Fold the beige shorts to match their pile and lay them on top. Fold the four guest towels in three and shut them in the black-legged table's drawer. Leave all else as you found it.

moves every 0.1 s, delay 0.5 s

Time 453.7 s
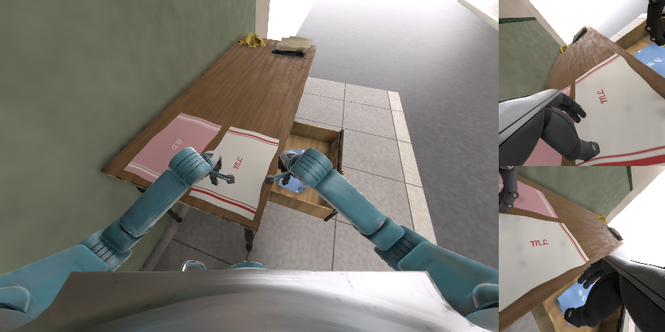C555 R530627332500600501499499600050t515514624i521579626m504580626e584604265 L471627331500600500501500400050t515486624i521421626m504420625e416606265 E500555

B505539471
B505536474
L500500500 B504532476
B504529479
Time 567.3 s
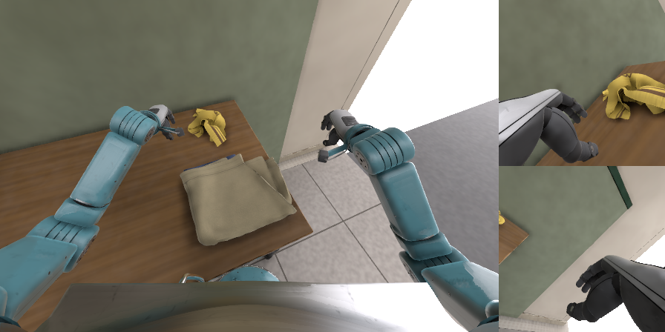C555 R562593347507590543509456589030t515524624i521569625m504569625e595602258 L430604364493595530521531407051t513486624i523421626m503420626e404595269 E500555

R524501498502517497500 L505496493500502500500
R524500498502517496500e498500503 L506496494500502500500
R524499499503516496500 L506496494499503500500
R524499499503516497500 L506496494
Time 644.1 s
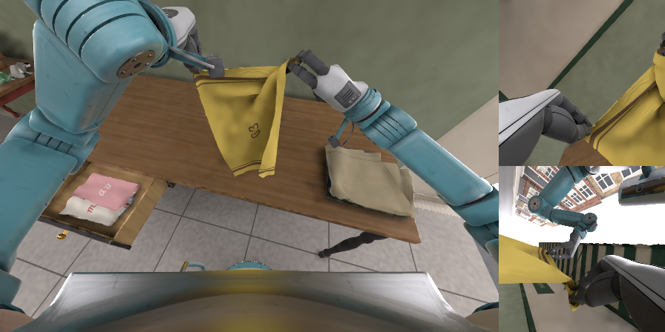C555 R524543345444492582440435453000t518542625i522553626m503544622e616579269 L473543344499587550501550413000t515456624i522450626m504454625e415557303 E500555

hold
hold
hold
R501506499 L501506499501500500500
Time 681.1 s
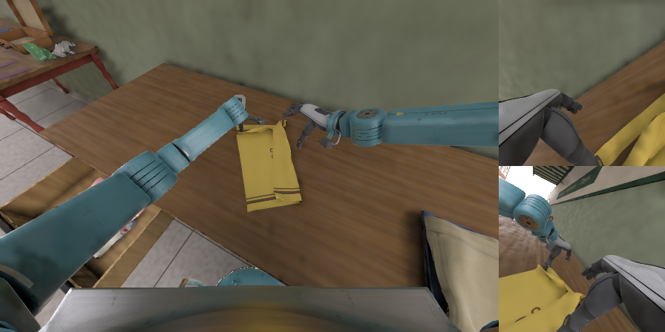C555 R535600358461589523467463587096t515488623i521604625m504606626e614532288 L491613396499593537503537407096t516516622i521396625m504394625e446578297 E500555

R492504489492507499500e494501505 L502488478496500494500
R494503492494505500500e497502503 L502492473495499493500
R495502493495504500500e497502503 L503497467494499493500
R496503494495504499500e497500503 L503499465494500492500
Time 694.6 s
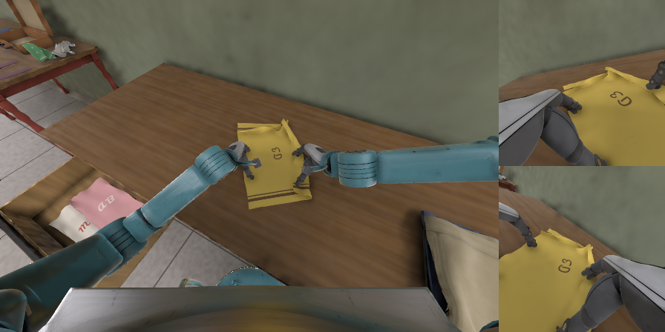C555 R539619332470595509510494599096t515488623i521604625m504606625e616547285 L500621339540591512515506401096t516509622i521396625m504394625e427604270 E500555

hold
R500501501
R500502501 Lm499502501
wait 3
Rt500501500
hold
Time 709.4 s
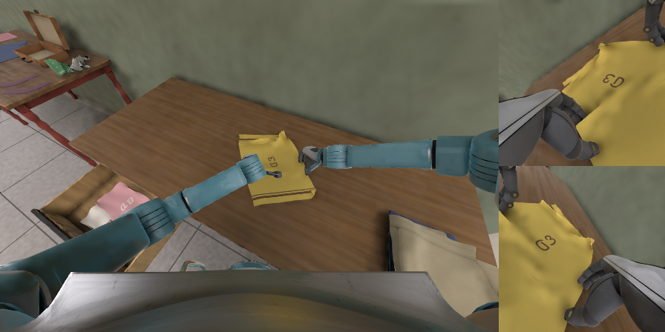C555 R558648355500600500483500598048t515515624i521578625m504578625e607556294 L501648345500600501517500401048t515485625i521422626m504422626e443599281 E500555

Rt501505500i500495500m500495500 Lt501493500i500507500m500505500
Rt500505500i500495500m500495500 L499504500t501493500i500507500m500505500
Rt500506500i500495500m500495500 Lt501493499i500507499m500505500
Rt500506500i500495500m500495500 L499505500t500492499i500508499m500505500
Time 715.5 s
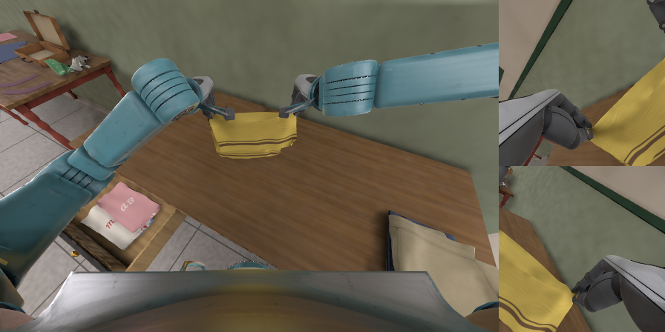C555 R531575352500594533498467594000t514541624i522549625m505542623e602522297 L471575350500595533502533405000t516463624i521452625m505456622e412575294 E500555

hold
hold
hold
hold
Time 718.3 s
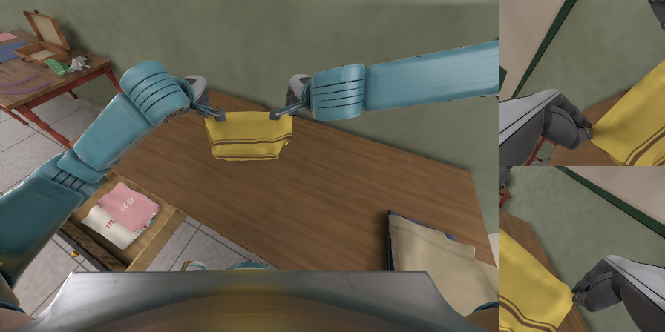C555 R529575352500594534499466594000t514541624i522549625m505542623e600522298 L470575351499594534501534406000t516463624i521452625m505456622e410576293 E500555

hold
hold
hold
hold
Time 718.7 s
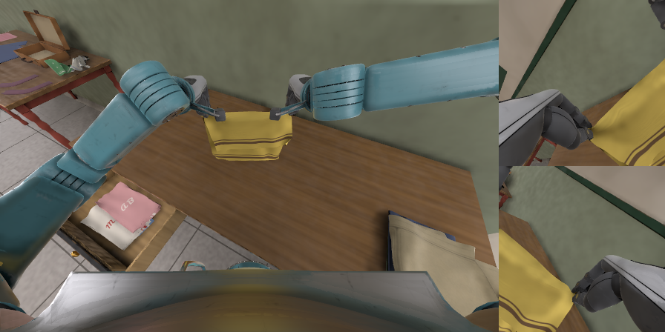C555 R529575352500594534499466594000t514541624i522549625m505542623e600522298 L470575351499594534501534406000t516463624i521452625m505456622e410576293 E500555

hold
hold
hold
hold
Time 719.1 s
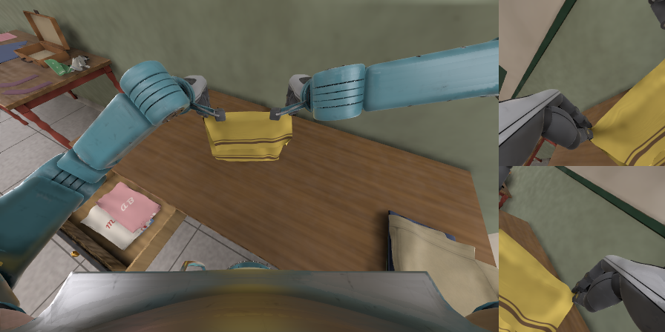C555 R529575352500594534499466594000t514541624i522549625m505542623e600522298 L470575351499594534501534406000t516463624i521452625m505456622e410576293 E500555

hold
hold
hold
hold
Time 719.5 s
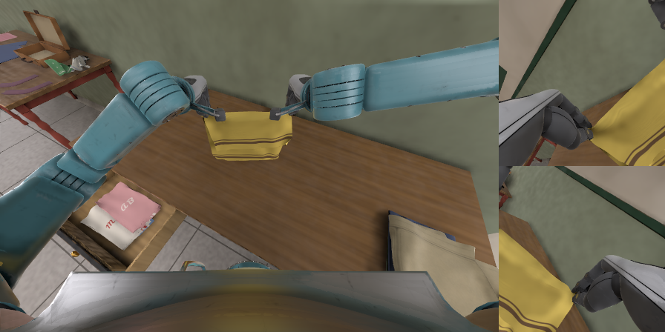C555 R529575352500594534499466594000t514541624i522549625m505542623e600522298 L470575351499594534501534406000t516463624i521452625m505456622e410576293 E500555

B497503498
B492509495
B486517491
B481524487
B476530483
B471535479
R500500499 B467541476
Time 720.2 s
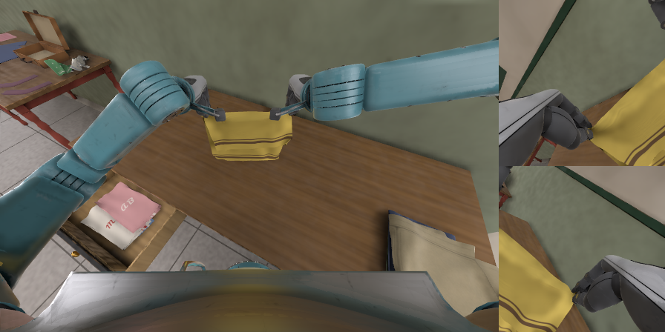C555 R528575352500594534499466594000t514541624i522549625m505542623e599522298 L469575350499594534501534406000t516463624i521452625m505456622e409576292 E500555

B463545474
B461549473
B459551471
B458553470
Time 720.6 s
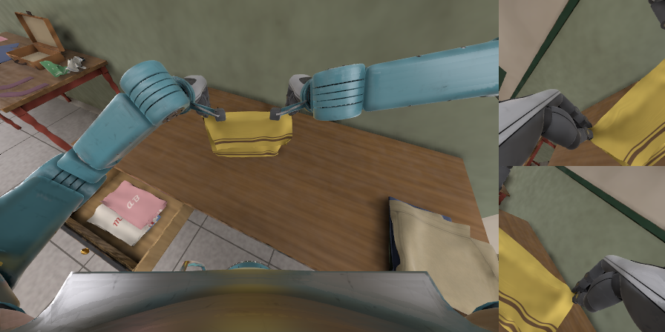C555 R529575352500594534499466594000t514541624i522549625m505542623e600522298 L469575350499594534501534406000t516463624i521452625m505456622e410576293 E500555

B457553470
B457553470
B458552470
B461549472
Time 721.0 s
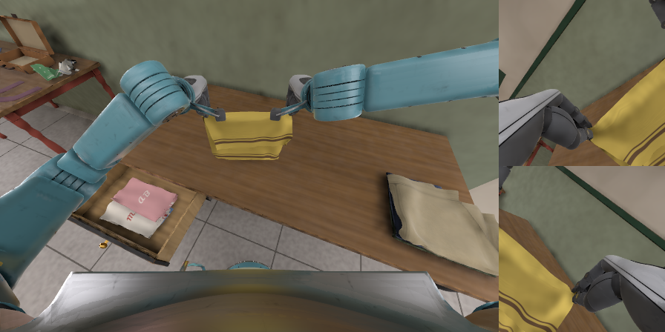C555 R529575352500594534499466594000t515541624i522550625m505542623e600522298 L469575351499594534502534406000t516463624i521452625m505456622e410576293 E500555

B463546474
B466542476
B470537479
B475531482
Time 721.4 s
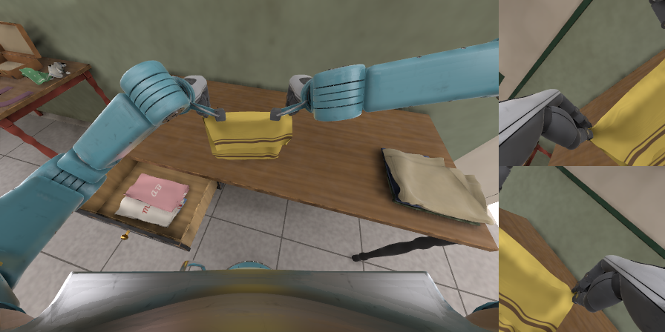C555 R529575352500594534499466594000t515541624i522550625m505542623e600522299 L470575351499594534502534406000t516463624i521452625m505456622e410576293 E500555

B480525486
B485518489
B490511493
B496505497
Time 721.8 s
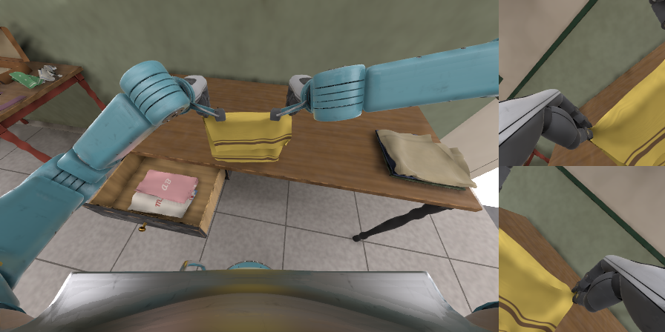C555 R529575352500594534499466594000t514542624i522550626m505542622e600522299 L470575351500594534502534406000t515463624i521452625m505455622e410576293 E500555

B500505499
B500511498
B499521496
B499531495
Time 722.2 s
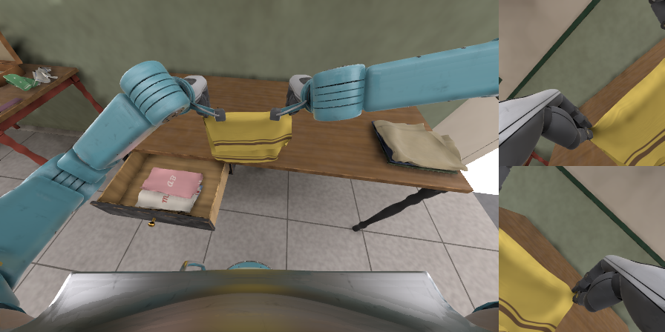C555 R529575352500594534499466594000t514542623i522550626m505542622e600522299 L470575351500594534502534406000t515463624i522452625m505455622e410576293 E500555

B499539494
B499546492
B498552490
B498557489
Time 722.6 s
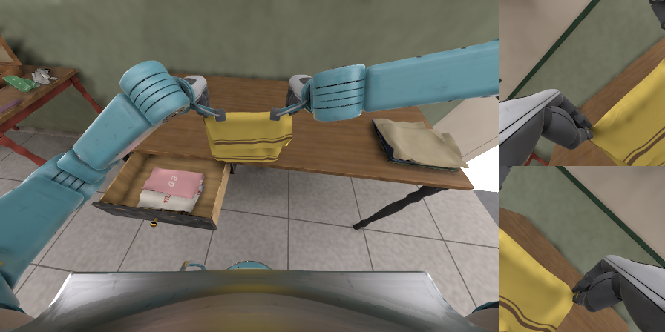C555 R529575352500594534499466594000t514542623i522550626m505542622e599522298 L469575350499594534501534406000t515463624i522452625m505455622e409576293 E500555

B498561489
B499565489
B499568488
B499569487
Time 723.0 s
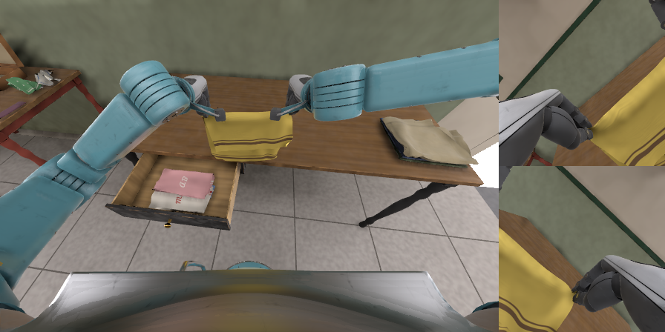C555 R529575352500594534499466594000t514542623i522550626m505542622e600522298 L469575351499594534501534406000t515463624i522452625m505455622e409576293 E500555

B498569488
B498568488
B499566488
B499562489
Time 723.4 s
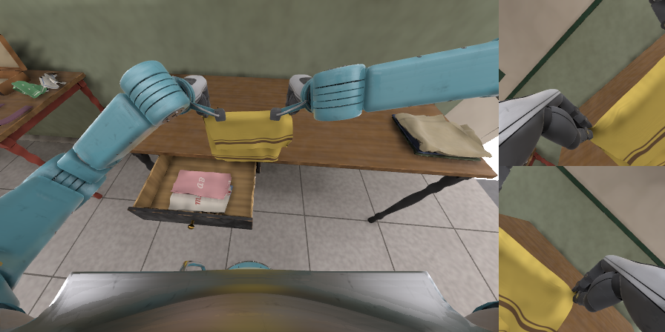C555 R529575352499594534499466594000t514542623i522550626m505542622e600522298 L469575351499594534502534406000t515463624i521452625m505455622e410576293 E500555

B499558490
B499553490
B499547491
B498539493
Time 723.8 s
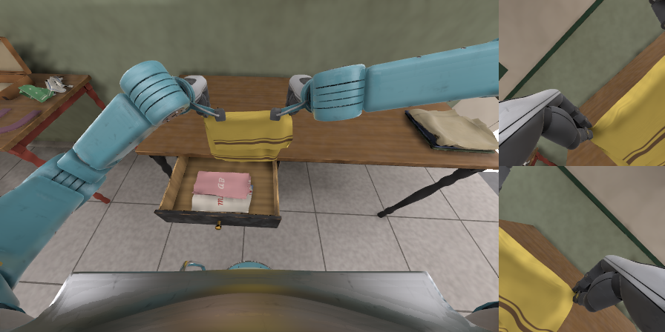C555 R529575352500594534499466594000t514542623i522550626m505542622e600522299 L470575351499594534502534406000t515463624i521452625m505455622e410576293 E500555

B499532494
B499524496
B500515497
hold
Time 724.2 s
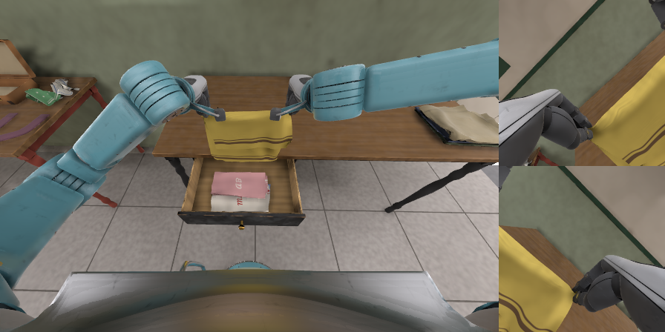C555 R529575352500594534499466594000t514542623i522550626m505542622e600522298 L470575351500594534502534406000t515463624i521452625m505455622e410576293 E500555

R502500500500500501500
hold
hold
hold
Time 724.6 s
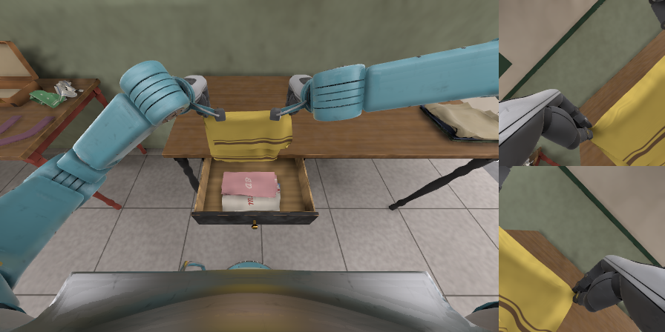C555 R529575352500594534499466594000t514542623i522550626m505542622e601522298 L470575351500594534502534406000t515463624i521452625m505455622e410576293 E500555

hold
hold
hold
hold
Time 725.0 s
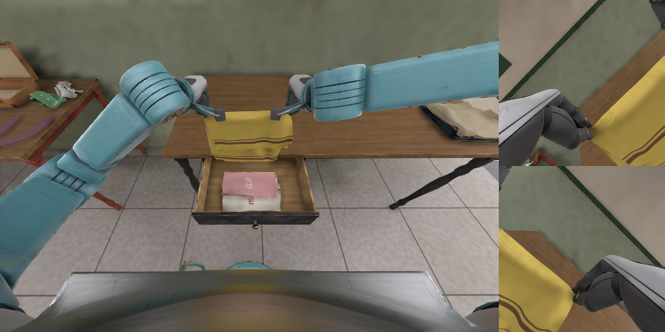C555 R529575352499594534499466594000t514542623i522550626m505542622e600522298 L469575351499594534501534406000t515463624i521452625m505455622e410576293 E500555

hold
hold
hold
hold
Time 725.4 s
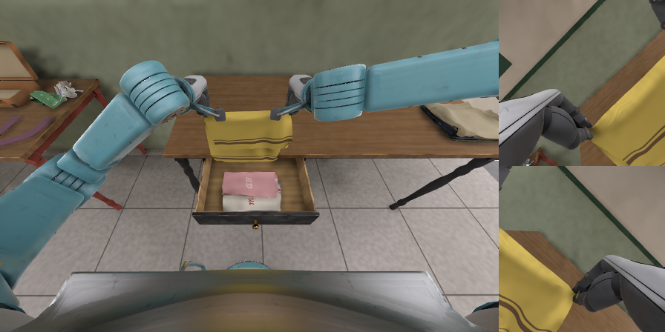C555 R529575352499594534499466594000t514542623i522550626m505542622e600522298 L469575351499594534501534406000t515463624i521452625m505455622e410576293 E500555

hold
hold
hold
R503506491 L503506491
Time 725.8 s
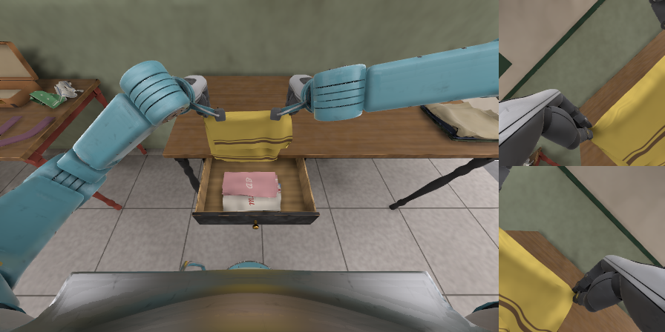C555 R529575352499594534499466594000t514542623i522550626m505542622e600522298 L470575351499594534501534406000t515463624i521452625m505455622e410576293 E500555

R506513483500499500500 L506513483
R506518479 L505518479
R502520479499500500500 L502520479499500500500
R499522480 L499522479
R498523480498500500500e497511504 L499523480498500500500
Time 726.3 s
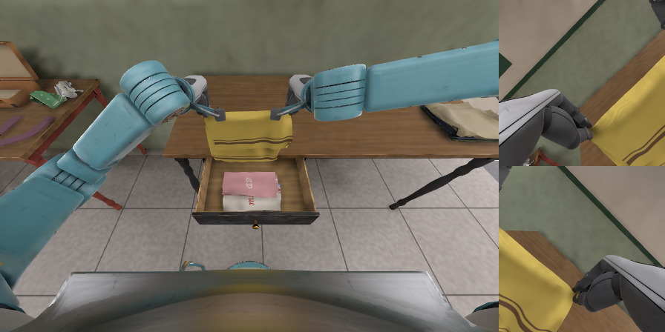C555 R529575351499594534499466594000t514542623i522550626m505542622e601522298 L470575350499594534502534406000t515463624i521452625m505455622e410576293 E500555

R499527479e496512505 L500526480
R500530478499500500500e494515506 L500530478
R499533478498500499500 L500533478498500500500
R499532479 L499532479
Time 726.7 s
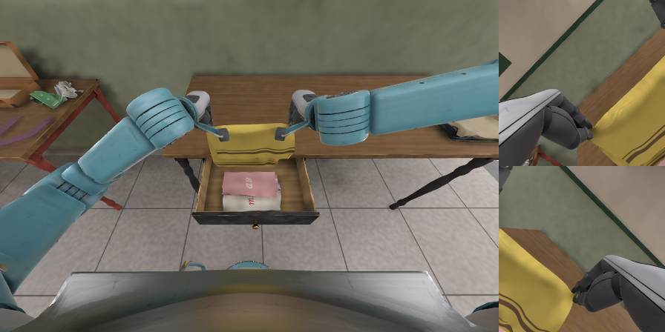C555 R530583343499594534498466594000t514542623i522550626m505542622e602527298 L471583342499594534502534406000t515463624i521452625m505455622e408582288 E500555

R499530480499500500500 L500530480e492510482
R500529481498500500500 L500528481499500500500e493508483
R500527483 L499527483498500500500e494508483
R499526484499500500500 L500525483e495508483
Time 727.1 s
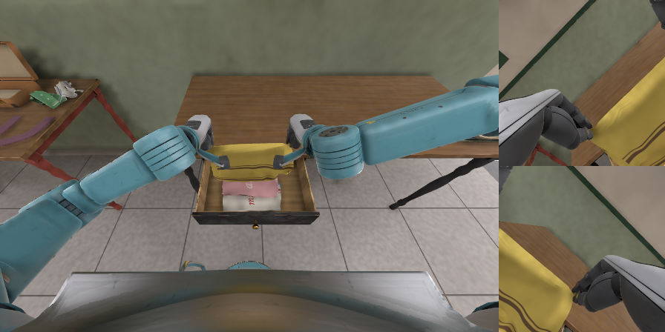C555 R530594334499595532498468595000t514542623i522550626m505542622e600534301 L471594332500595532502532405000t515463624i522452625m505455622e406588280 E500555

R499522487499499500500 L500521487499500500500e496506487
R500517492499500500500 L500517492499500500500e497503491
R500514494499500500500 L500515494498500500500
R500514495498500500500 L500514495
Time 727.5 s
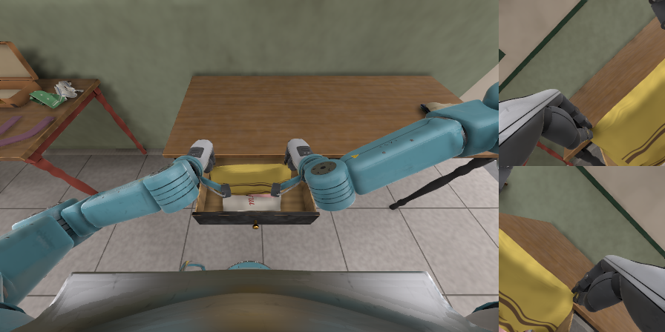C555 R530607325499595530498470595000t514542623i522550625m505542622e597543302 L471607324500595530502530405000t515463624i522452625m505455622e403592272 E500555

R500512498 L500512498
R501509502 L499509502
R501508503 L500508504
R500508504 L500508504
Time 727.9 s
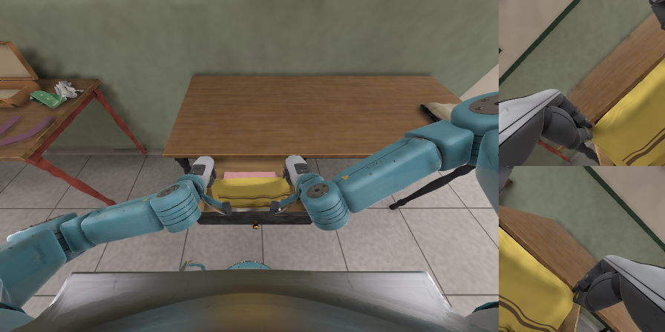C555 R530616321499596529498471596000t514542623i522550625m505542622e595549303 L471615319499596529502529404000t515463624i522452625m505455622e401594268 E500555

R500507509501500500500e498500501 L500507508
R500505514e499497501 L500505514501500500500
R500504517501500500500e500497501 L500505517
R501504517502500500500e500499500 L501505517501500500500
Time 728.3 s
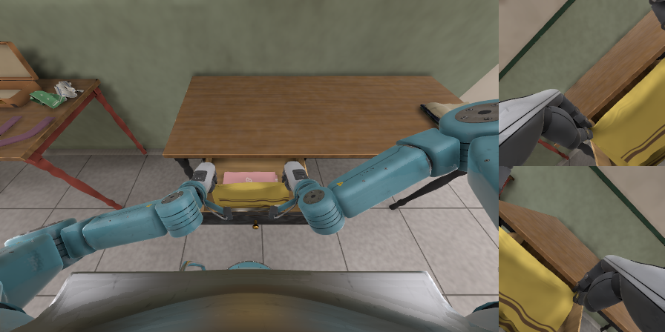C555 R530620320500596527498473596000t514542623i522550625m505542622e595552302 L471620319500596528502528404000t515463624i522452625m505455622e401595266 E500555

R501505517e500499500 L501504518502500500500
R500504518e500498500 L500503519
R500504519501500501500e500500500 L500504519
R500504520502500501500e499499501 L500504519501500500500
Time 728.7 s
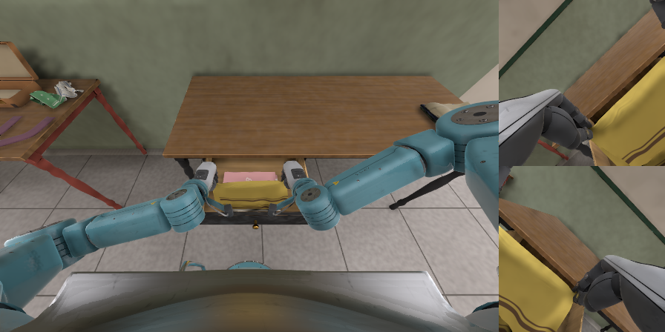C555 R530623324500596528498472596000t514542623i522549625m505542622e595552303 L471623323499596528502528404000t515463624i522452625m505455622e401595267 E500555

R501507520502500500500e498502501 L500507519502500500500
R500509519502500500500e500509498 L500509519503500500500
R500511519502500500500e502515496 L501511519503500500500
R501512519503500500500 L501512519503501500500
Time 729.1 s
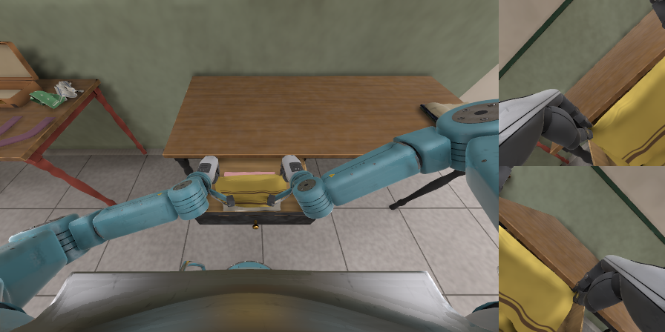C555 R530625332500595530498470595000t514542623i522549625m505542622e594551303 L471625331499595530502530405000t515463624i522452625m505455622e402594270 E500555

R501514517503499500500 L500514518
R500515516503499500500 L500515516502500500500
R500516516503500500500 L501516515503500500500
R501515514 L501516514503500500500
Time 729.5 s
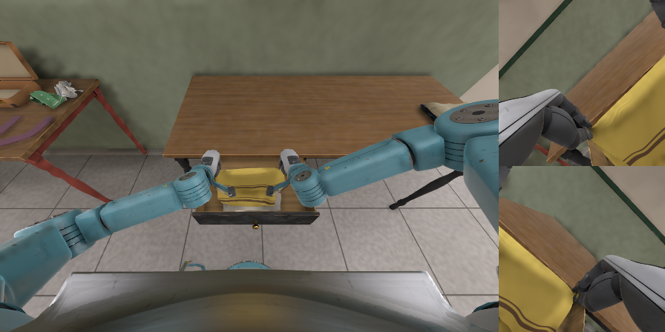C555 R530628340500595532498468595000t514542623i522549625m505542622e594554302 L471628339499595533502533405000t515463624i522452625m505455622e404594272 E500555

R501509509502500501500 L500510509
hold
hold
hold
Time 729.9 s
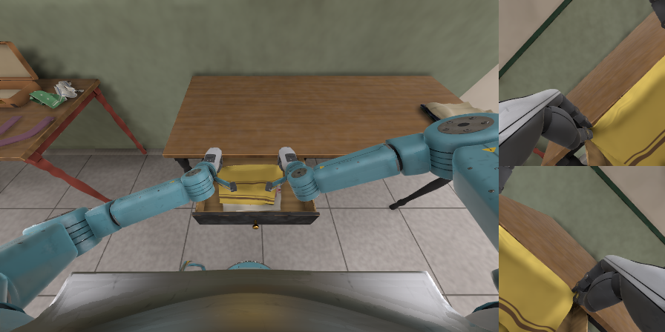C555 R530634348500593536498464593000t514542623i522549625m505542622e592559302 L471634347499594535502535406000t515463624i522452625m505455622e407595272 E500555

hold
hold
hold
hold
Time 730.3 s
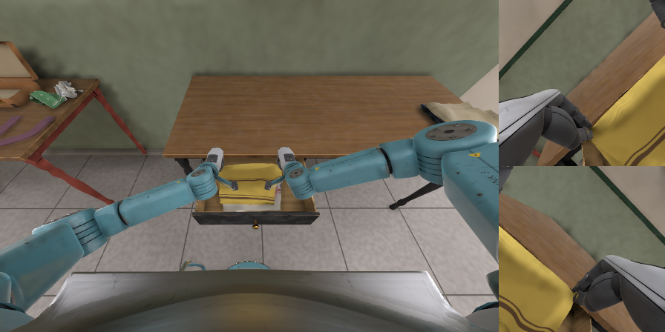C555 R531637351499593538498462593000t514542623i522549625m505542622e591561302 L471637350499593537502537407000t515463624i522452625m505455622e408596273 E500555

hold
hold
hold
hold
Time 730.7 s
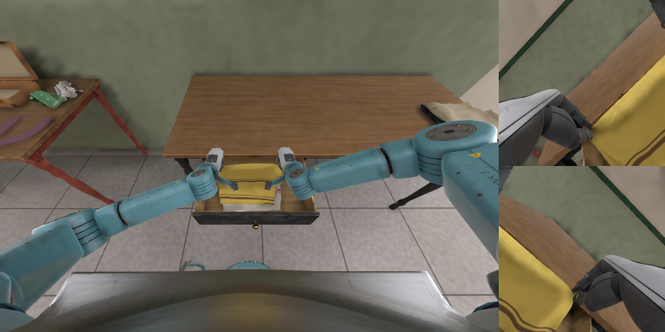C555 R531637351499593538498462593000t514542623i522549625m505542622e591561302 L471637350499593537502537407000t515463624i522452625m505455622e408596273 E500555

hold
hold
hold
hold
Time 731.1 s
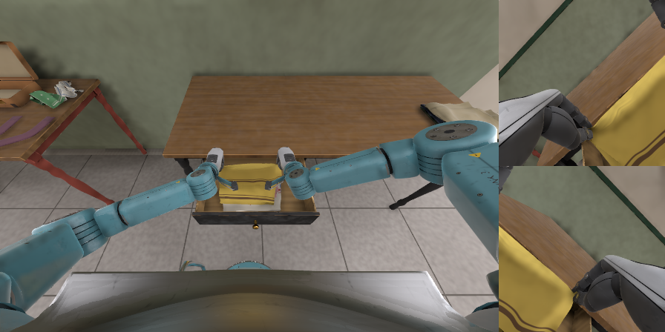C555 R531637351499593538498462593000t514542623i522549625m505542622e592561302 L471637350499593537502537407000t515463624i522452625m505455622e408596273 E500555

hold
R500500505 L500499505501500500500
R500499509501500500500 L501498510502500499500
R501498512502500500500e496497503 L501498512503500499500e503497506
R502497512503500500500 L501498511
R501497511503500500500 L501498511502500500500
R501498511502500500500 L501497512503500500500
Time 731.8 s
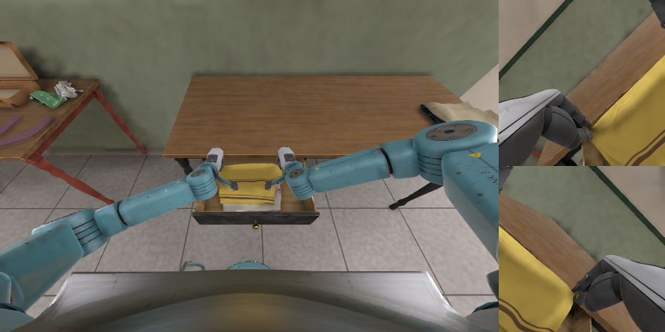C555 R531637352499593538498462593000t514542623i522549625m505542622e591561302 L471637351499593538502538407000t515463624i522452625m505455622e408596273 E500555

R502498513502500500500 L502497513503500500500
R503498515503500500500 L503498514503500500500
R503498515503500500500 L503498515
R503498513502500500500 L502498514502500500500
